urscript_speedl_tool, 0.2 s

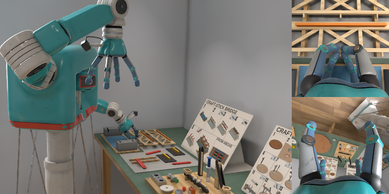R -95 153 1066, 0 100 0, 13 0 99, 126, tips 0 -73 123, 72 0 123, 0 72 123, -72 0 123. L -45 606 2029, 60 77 22, 75 -46 -47, 6, tips 0 10 121, 11 0 122, 0 -9 120, -9 0 120. Base. Camera 633, 0 18 98, 100 -2 0

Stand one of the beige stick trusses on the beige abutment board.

speedl(in_tool([0.000, 0.000, 0.000, 0.00, 0.00, 0.00]), a=5) # right
rq_move(0) # right
set_thumb([0.000, 0.000, 0.000]) # right
set_index([0.000, 0.000, 0.000]) # right
set_middle([0.000, 0.000, 0.000]) # right
set_ring([0.000, 0.000, 0.000]) # right
speedl(in_tool([0.027, 0.027, -0.050, 0.00, 0.00, 0.00]), a=5) # left
rq_move(255) # left
set_thumb([0.000, 0.005, 0.010]) # left
set_index([0.010, 0.000, 0.010]) # left
set_middle([0.000, -0.010, 0.010]) # left
set_ring([-0.010, 0.000, 0.015]) # left
set_base([0.000, 0.000, 0.00])
